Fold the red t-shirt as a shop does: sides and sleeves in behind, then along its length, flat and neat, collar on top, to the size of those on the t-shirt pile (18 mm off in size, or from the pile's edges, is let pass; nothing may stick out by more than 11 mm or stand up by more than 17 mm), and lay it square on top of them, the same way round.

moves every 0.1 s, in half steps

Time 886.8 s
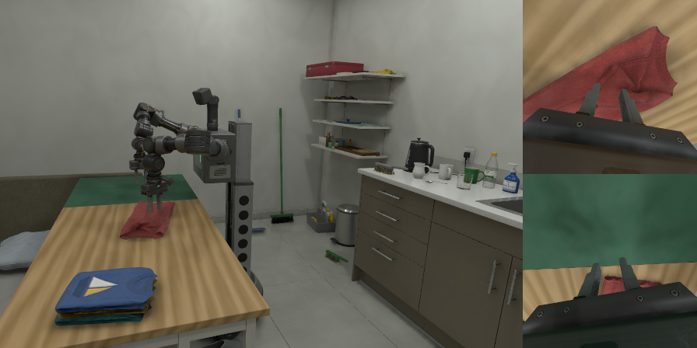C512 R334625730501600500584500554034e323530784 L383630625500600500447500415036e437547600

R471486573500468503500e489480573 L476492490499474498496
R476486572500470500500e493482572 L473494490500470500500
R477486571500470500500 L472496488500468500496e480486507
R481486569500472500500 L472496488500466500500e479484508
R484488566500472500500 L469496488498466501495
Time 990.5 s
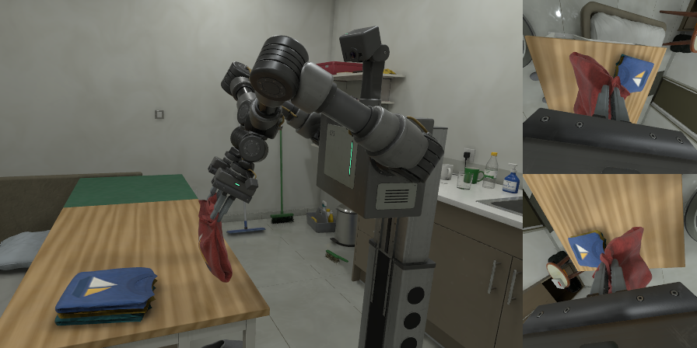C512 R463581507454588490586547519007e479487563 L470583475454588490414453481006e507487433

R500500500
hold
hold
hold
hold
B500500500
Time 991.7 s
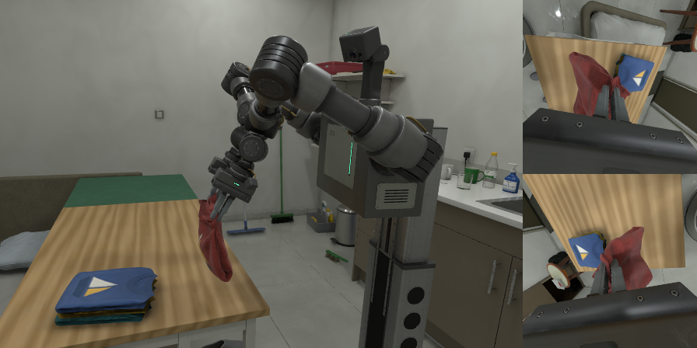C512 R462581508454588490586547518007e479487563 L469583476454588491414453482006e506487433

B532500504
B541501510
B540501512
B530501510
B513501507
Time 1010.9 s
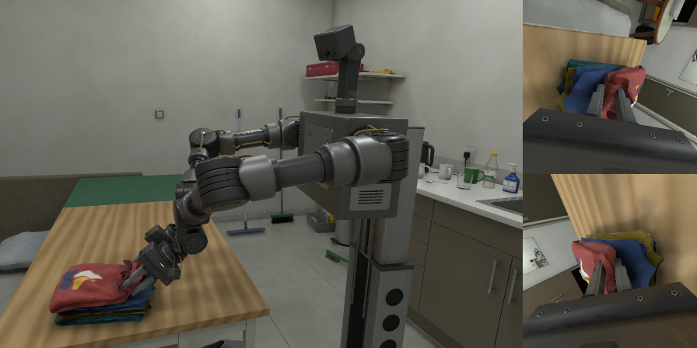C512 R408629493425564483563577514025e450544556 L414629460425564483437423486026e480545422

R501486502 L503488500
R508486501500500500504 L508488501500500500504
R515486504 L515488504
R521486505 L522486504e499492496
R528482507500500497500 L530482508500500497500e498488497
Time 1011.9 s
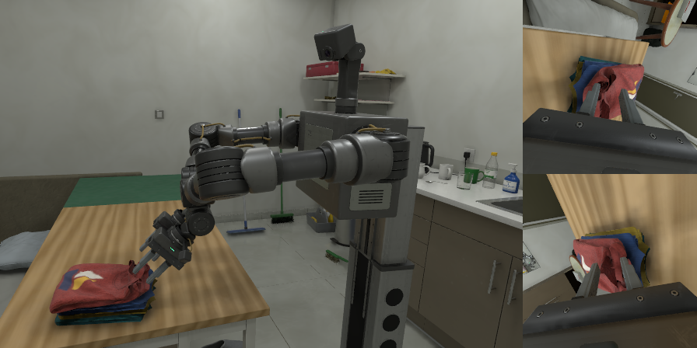C512 R416620495433573484571569516037e449538559 L423620462433572485430431484035e480539419

R497476502506502474495 L500476497506500474500
R495476506508502470495 L499476496506500471495
R494476505509500469495 L499476496506500468500
R494478505506500468495e499470498 L498478497508500467496
R491480504506500468496e500474490 L496482498508500467500
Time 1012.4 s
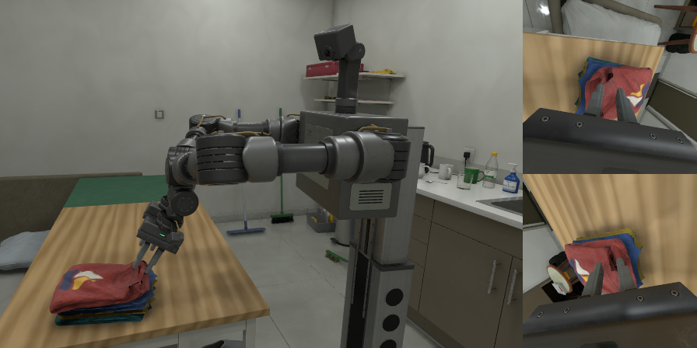C512 R415614496454588490586548519025e449531560 L423614461454588489414452480023e480531418

R488482504508500470495e504476485 L493484498508500470497
R486488501507498472500 L489486495506500474500
R480488497507500475500 L482488493506500474500
R476490495505500476500 L477490492505500476500e489486543
R476494495505500479496 L475494493505500479496e489480550
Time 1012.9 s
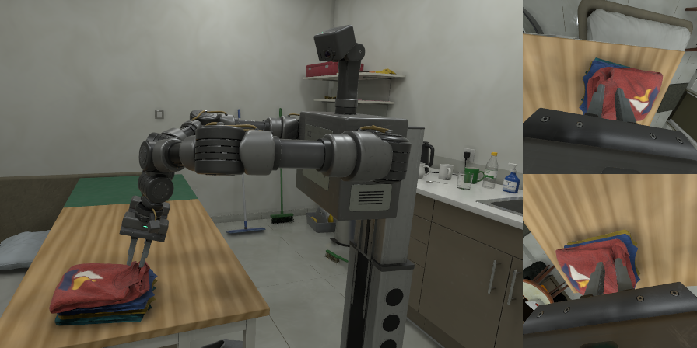C512 R411611496476597495595524522020e450527553 L419611460476597495405476478020e479528425

R478496496504500482500e515492449 L477496492503500483500e489482553
R480498497502500486500e515492452 L479496495502500486500
R485492496 L486494498502500493500
R496498498500500497500
R500500500 L502500499500500500500
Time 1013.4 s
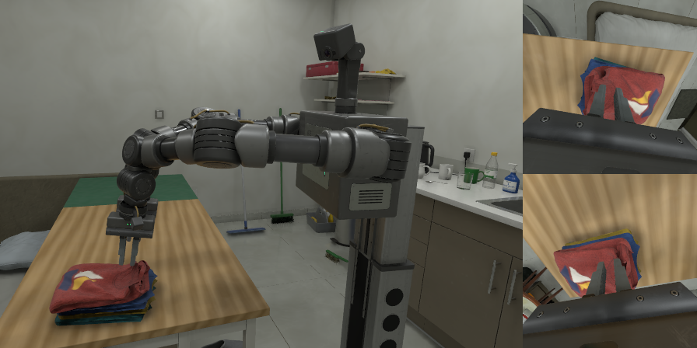C512 R407610495486599496596514522016e453525544 L415610459486599497403486478016e477526434

hold
hold
R496504495499500506500 L494504499498500504500
R491508491499500508500 L489508498499500508500
R489516488498500511500 L486516498498500511500
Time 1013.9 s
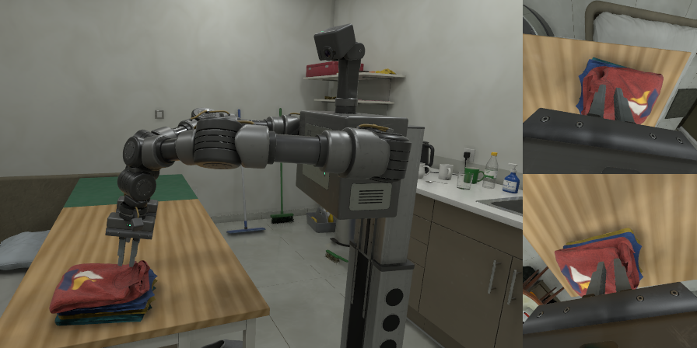C512 R406611494484599496596517522016e453526544 L414611459484599496404483478016e477526433

R487520485497500512500 L485520496498500514500
R488524484495500514500 L485524496498500514500
R488526487498500514500 L485528496498500514500
R489532488498500514500 L488532497497500512500
R490536490497500512500 L490536497497500512500
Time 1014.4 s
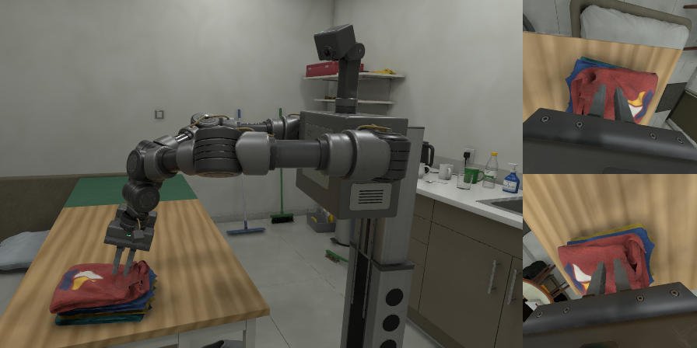C512 R403617491472596494593528522016e453531544 L410617458473596494406472479016e477531430

R494538495495500511500 L493538498497500512500
R496540498497500510500 L496540498498500511500
R497540500499500508500 L497540500499500508500
R498540501499500508500 L497540500498500507500
R497536500 L500536500
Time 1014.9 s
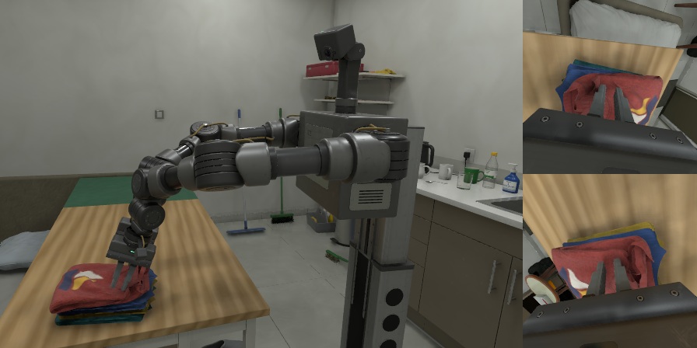C512 R401627490465593492591536521016e452538545 L409627457465593492409464479016e478538429

R498532501500500503500 L500530500500500503500
R500518500 L500516500
hold
L500500500
R500500500
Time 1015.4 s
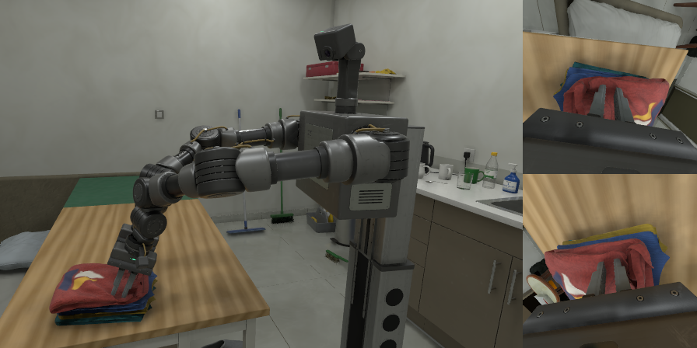C512 R401631490464593492590537521016e453541545 L409631457464593492410463479016e478541429

hold
hold
hold
hold
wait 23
R500506500 L503506500
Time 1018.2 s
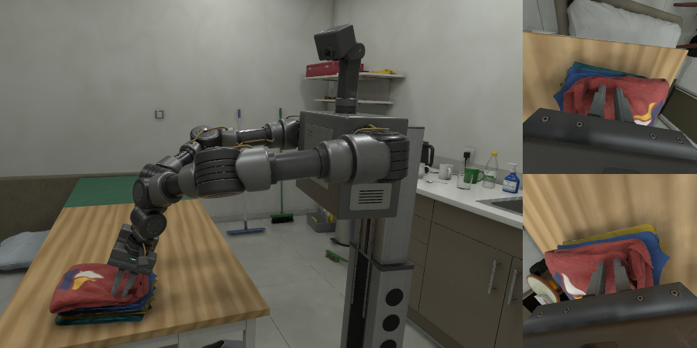C512 R401631490464593492590537521016e453541545 L409631457464593492410463479016e478541429

R503510500 L503510500
R503510500
L500504500
hold
R500500500
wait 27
R503500500 L503500500
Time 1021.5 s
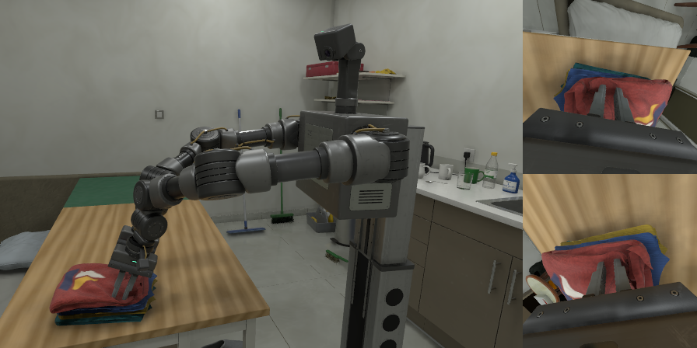C512 R402633490464593492590537521016e453542545 L409633457464593492410463479016e478542429

R505500504 L506500501
R509500506 L507500502
R510500507 L510500503
R510500507 L511500505e499492498
R510500507 L514500505
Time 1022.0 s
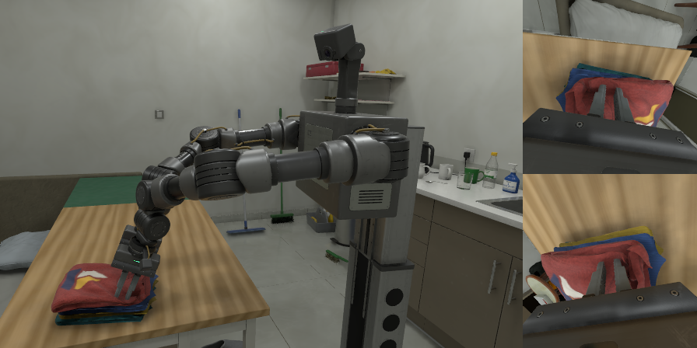C512 R403633491464593492590537521016e452542547 L411633458464593492410463479016e478541428

R512500506 L511498505
R510500507 L512500503
R510500507e498492507 L510500503
R509500506 L508500504
L504500502
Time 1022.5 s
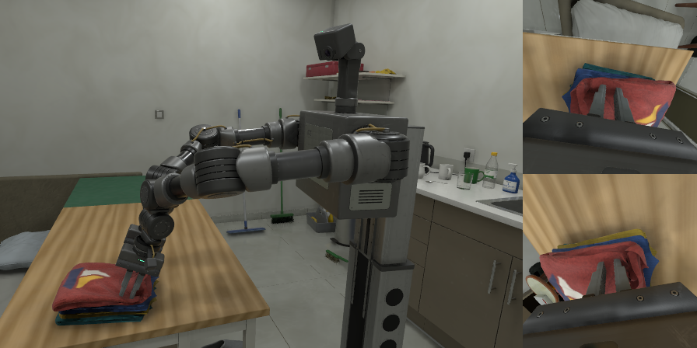C512 R406633493463593492590537521016e451540550 L414633459463593492410463479016e478540427

hold
hold
hold
hold
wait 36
R500492500 L500490500
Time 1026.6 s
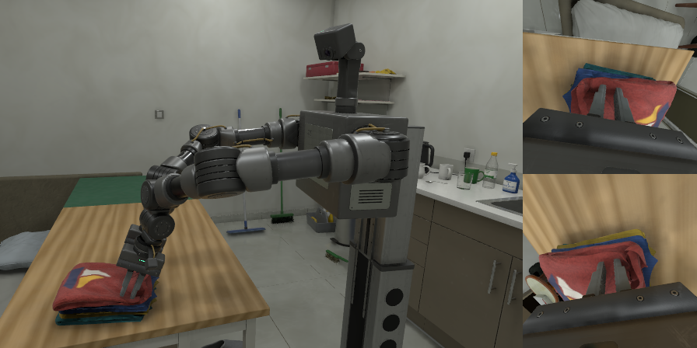C512 R406633493464593492590537521016e451540550 L414633459464593492410463479016e478540427

R500482500 L500480500
R500472500 L500470500
R500468500500500500503 L500468500500500500503
R498464501 L500464500500500500503
R500464503500500497507 L500466500500500497507
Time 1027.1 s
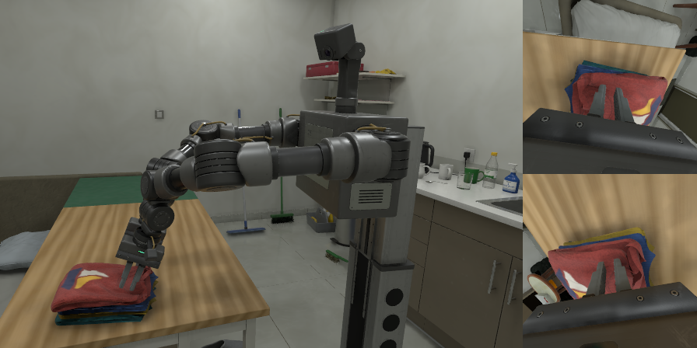C512 R406626493464593492590537521017e451536551 L414626459463593492410463479019e478536426

R501464502501500494500 L502466503501500494500
R503466500502500493506 L504466502501500492506
R504470502501500492500 L504468502501500492500
R507472502503500490505 L504474502503500490505
R505478504503500490500 L505478504503500490500
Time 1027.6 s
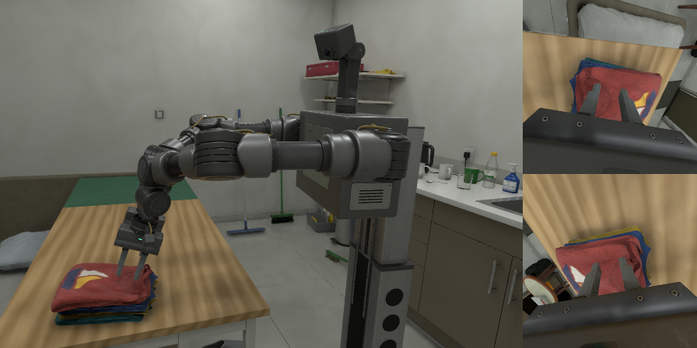C512 R407618494469595493592531521034e450531551 L415618459469595493407469479034e478531426

R504484502501500492500 L504484502501500492500
L503490500
hold
hold
R500498500
hold
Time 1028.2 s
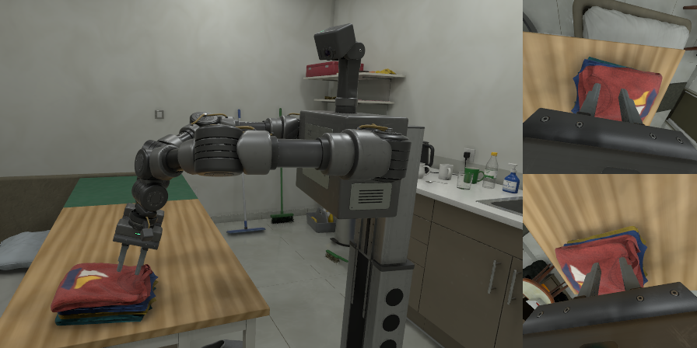C512 R407616494473596493594528522034e451529550 L415616460473596494406472479034e478529427

hold
R498502501500500503500 L500502500500500503500
R496504501499500506500 L499504498499500506500
R493506500499500508500 L498506497499500508500
R492506499499500508500 L498508494499500508500
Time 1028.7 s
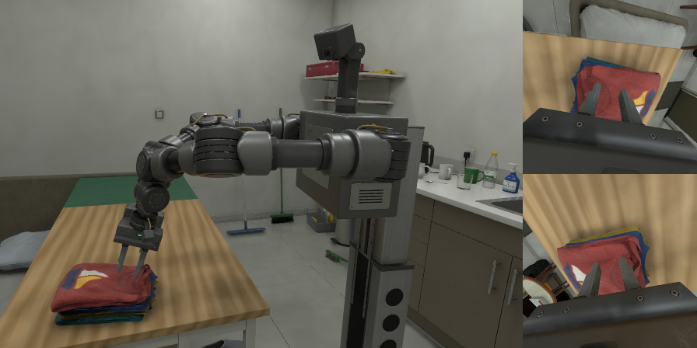C512 R406617494470595493593531522034e450530551 L415617459470595493407469479034e478530426

R493508500497500510500 L498510494499500508500
R493510500498500511500 L498510494497500510500
R496512501497500512500 L499512496498500511500
R497514500497500512500 L499514496497500512500
R496516501497500512500 L498514494497500512500
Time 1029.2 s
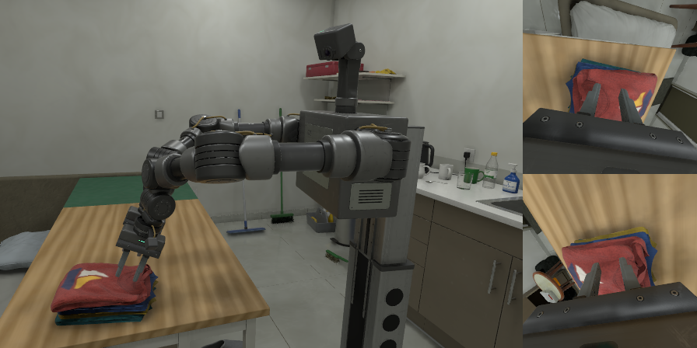C512 R405619494461592491589540521034e450532553 L414620458461592491410460480034e479532423

R494516499497500512500e498506507 L498514494497500512500
R496516501497500512500 L499516496498500511500
R500518500497500512500 L500520497498500511500
R504522502497500512500 L503522498497500512500
R510524503497500512500 L506522498497500512500
